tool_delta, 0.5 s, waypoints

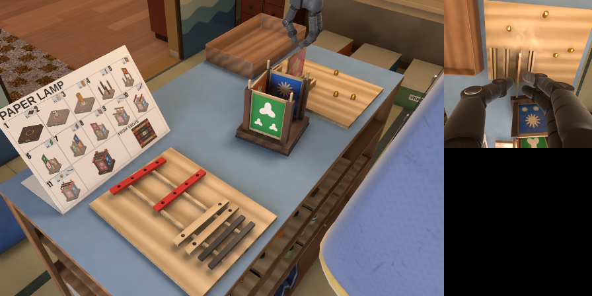R 267 590 1189, 0 100 0, 78 0 -63, 16, tips 0 -20 177, 15 18 178, -15 18 178. Base. Camera 797, 0 68 74, 100 0 0

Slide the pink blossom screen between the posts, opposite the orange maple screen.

R497501542499499501501t500499500i500500500m500500500 B500500500
